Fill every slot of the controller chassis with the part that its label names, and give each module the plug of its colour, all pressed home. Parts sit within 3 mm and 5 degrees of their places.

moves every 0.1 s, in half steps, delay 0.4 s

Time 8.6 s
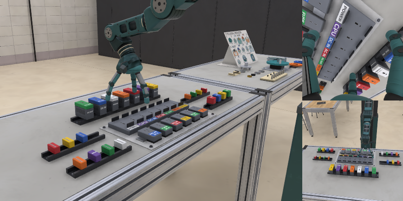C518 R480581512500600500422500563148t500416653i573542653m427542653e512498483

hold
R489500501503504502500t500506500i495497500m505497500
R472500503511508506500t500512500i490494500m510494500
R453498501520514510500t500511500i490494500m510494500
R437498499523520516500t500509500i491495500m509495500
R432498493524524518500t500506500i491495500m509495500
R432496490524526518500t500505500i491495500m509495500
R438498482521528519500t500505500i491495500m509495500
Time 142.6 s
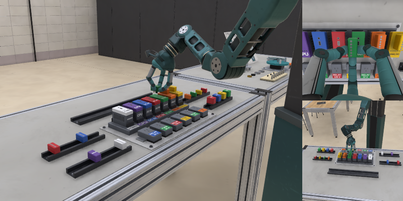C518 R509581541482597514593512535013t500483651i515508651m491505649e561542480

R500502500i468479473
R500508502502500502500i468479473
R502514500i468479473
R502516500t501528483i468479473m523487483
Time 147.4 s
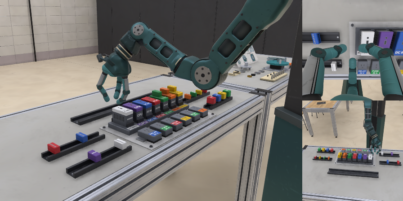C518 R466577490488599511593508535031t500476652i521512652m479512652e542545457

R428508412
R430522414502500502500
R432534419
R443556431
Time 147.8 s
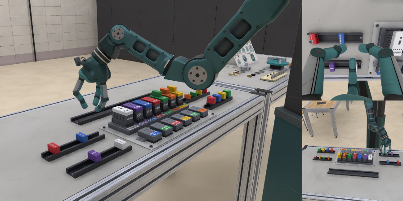C518 R451578471486598512593509535032t500476652i521512653m479512652e534543449

R457570446500500504500
R476570469
R489554487
R498532498
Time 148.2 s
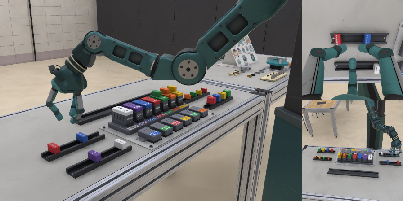C518 R436582453486598513593509535032t500476652i521512653m479512652e525537441

hold
hold
hold
R502516502
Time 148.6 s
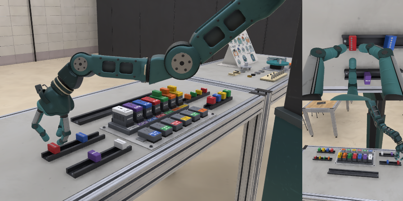C518 R429596445485598513593510535032t500476652i521512653m479512652e520533438

R502530504t500502500i497499500m502499500
R500532504502498500500t500505500i496497500m506496500
R500526502m508495500
R500518498500500500500t500505500i495497500m504498500
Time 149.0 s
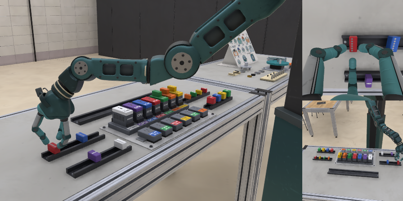C518 R429596445484598513593510535032t500476652i521512653m479512652e520533438

R502508498t500499500i498499500m503498500
Rt500514493i481489489m517490490
Rt500528483i466480473m532481474
Rt500532479i463478467m534480469
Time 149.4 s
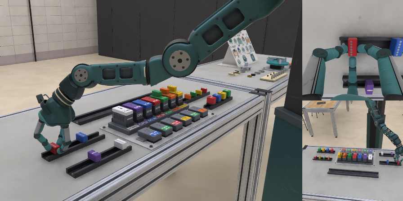C518 R429602446484598514593510536023t500480652i518510653m484509652e519532438

Rt500526485i469482476m526485479
Rt500526484i469482475
Ri468481475m526485479
R500496500i468481474
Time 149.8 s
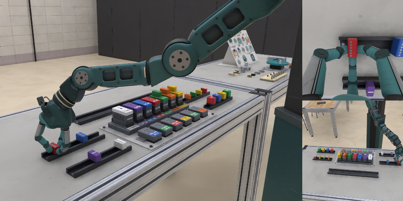C518 R430603445484598513593510535015t500482651i515509652m490506650e519531438

R500478502
R502456504
R515432519
R530420536
R549428557t500528482i467479471m528484476
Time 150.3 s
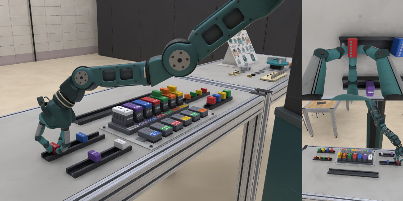C518 R429603445484598513593510535014t500482651i515509651m490506650e519532438

R561446571502500500500t500532479i463477466m531482471
R568466581t500535475i460476460m534480466
R570480586500500500500t500536474i459475458m535479464
R570490588500500500500i459475458m535479464
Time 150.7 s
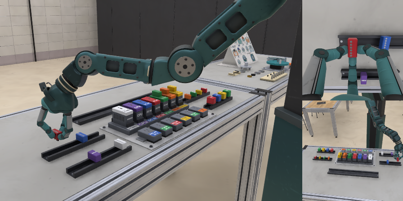C518 R432591449484598513593511535014t500482651i515508651m490506650e524536440

R570494586i459475458
R572496586i459475458
R572498586502500500500t500532479i463477466m531482472
R572498588t500527484i468479474m525485480
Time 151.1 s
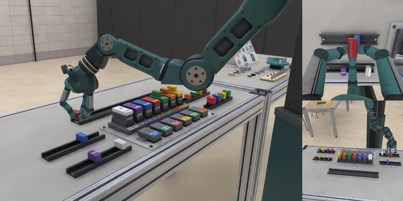C518 R446582465483598514593511535013t500483651i515508651m491505649e534543446

R570498586t500526484i469479474m524485480
R570496586i469479474m525485480
R572498586i469479474m525485480
R572498586502500500500i469479474m524485480
